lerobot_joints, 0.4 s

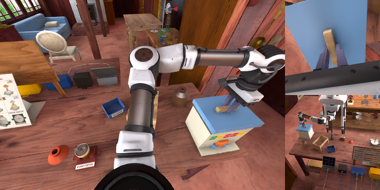R joints 7 111 84 99 -111 -92 -16, 494 -431 218, 0 -1 -100, 100 -2 0, 18. Torso joints 665. Base. Camera 251 -14 599, 70 -12 -70, -17 -99 0
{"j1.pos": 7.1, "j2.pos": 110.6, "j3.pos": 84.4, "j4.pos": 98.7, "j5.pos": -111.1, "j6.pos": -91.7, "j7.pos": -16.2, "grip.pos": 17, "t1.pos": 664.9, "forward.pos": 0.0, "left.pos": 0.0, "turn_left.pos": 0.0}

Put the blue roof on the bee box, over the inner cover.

{"j1.pos": 7.1, "j2.pos": 108.7, "j3.pos": 85.8, "j4.pos": 100.0, "j5.pos": -109.0, "j6.pos": -90.3, "j7.pos": -16.5, "grip.pos": 12, "t1.pos": 664.9, "forward.pos": 0.0, "left.pos": -0.2, "turn_left.pos": 0.0}
